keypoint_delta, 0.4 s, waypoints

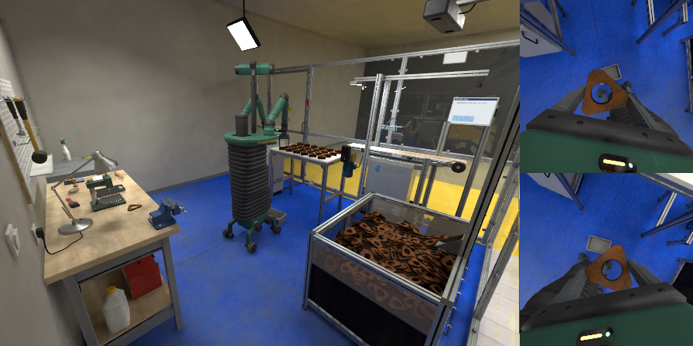R 283 555 2531, 3 98 17, 98 0 -19, 91. L 95 555 2694, 17 98 6, 33 0 -94, 91. Base. Camera 1647, 0 33 94, 100 0 0

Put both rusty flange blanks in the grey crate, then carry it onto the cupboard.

R499601500511500498491500501 L500601500496499509503499490 B500500500
